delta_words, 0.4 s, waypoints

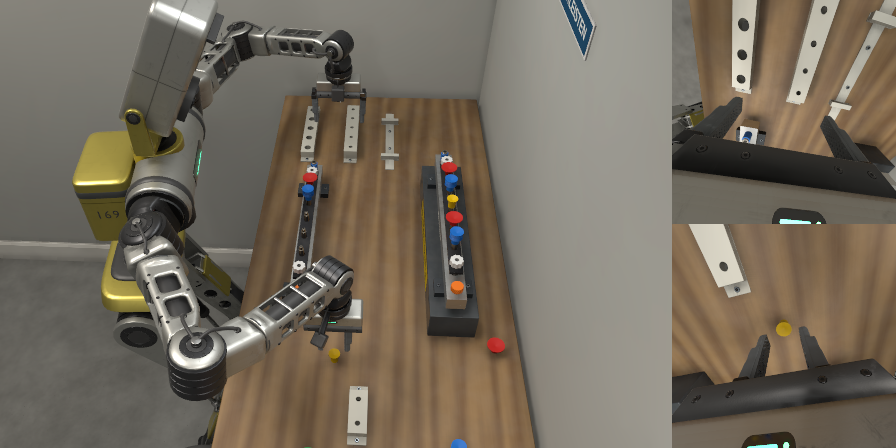R -20 1056 711, 0 100 0, -100 0 6, 42. L -7 981 1375, 0 100 0, 100 0 -6, 110. Base. Camera 1113, -1 71 70, 100 2 0

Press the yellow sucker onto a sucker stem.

R down 6 near 1 tipaway 0 L right 0 B500500500
